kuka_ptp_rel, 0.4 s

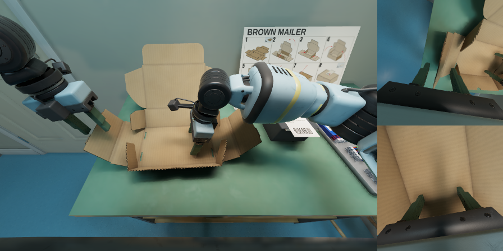R joints 121 23 -87 105 90 -80 -13, 473 -14 17, -1 21 -98, 100 7 0, 80. L joints 134 62 -85 119 106 -92 62, 448 255 116, 0 -17 -99, 6 -98 17, 50. Torso joints 292. Base. Head 0 50. Camera 226 0 388, 65 0 -76, 0 -100 0

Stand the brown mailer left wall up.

R: PTP_REL {A1 -0.01, A2 -0.03, A3 -0.01, A4 -0.09, A5 0.01, A6 0.00, A7 -0.06}
R: GRIP(80.5)
L: PTP_REL {A1 2.85, A2 0.47, A3 2.72, A4 -2.68, A5 3.53, A6 -4.76, A7 -1.59}
